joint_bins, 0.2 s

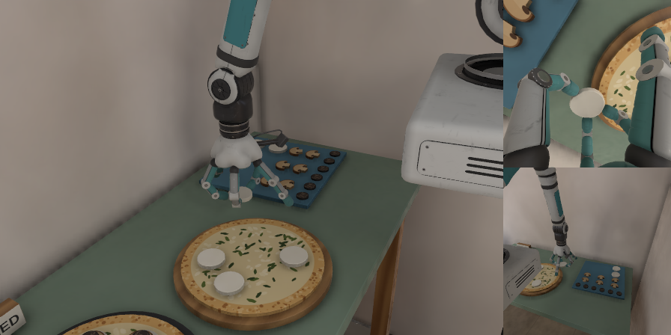R joints 2 48 113 -1 19 -77, 516 -15 69, 0 0 -100, 25 97 0, 49, tips 0 -33 134, 106 -34 135, 19 26 133, -19 26 133, -104 -34 137. Torso joints 859. Base. Camera 107 694 574, 41 -78 -47, -89 -44 -5

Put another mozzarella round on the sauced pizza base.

109 129 135 130 119 135 72 128 128 128 128 128 128 128 128 128 128 128 128 128 128 128 128 128 128 128
